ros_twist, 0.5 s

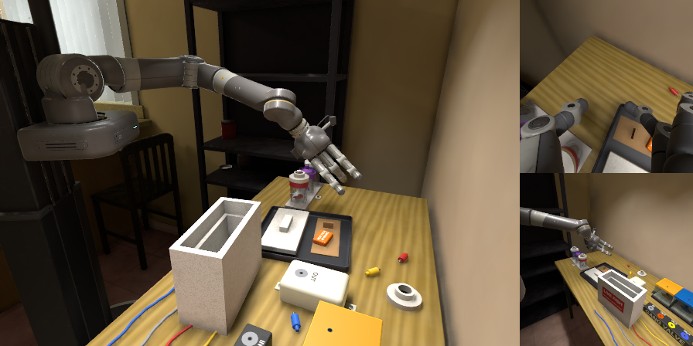R 782 25 151, 66 0 -75, 2 -100 2, 63, tips 0 -44 176, 30 123 159, 0 42 178, -30 125 157. Base. Camera 477 -831 478, 7 93 -35, 100 -8 -1

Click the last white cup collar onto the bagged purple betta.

twist: {linear: {x: 0.022, y: -0.263, z: -0.037}, angular: {x: 0.01, y: 0.06, z: -0.53}}
gripper: {position: 0.063}
thumb: {thumb_x: 0.000, thumb_y: 0.000, thumb_z: 0.000}
index: {index_x: 0.000, index_y: 0.000, index_z: 0.000}
middle: {middle_x: 0.000, middle_y: 0.000, middle_z: 0.000}
ring: {ring_x: 0.000, ring_y: 0.000, ring_z: 0.000}
cmd_vel: {linear: {x: 0.000, y: 0.000}, angular: {z: 0.000}}
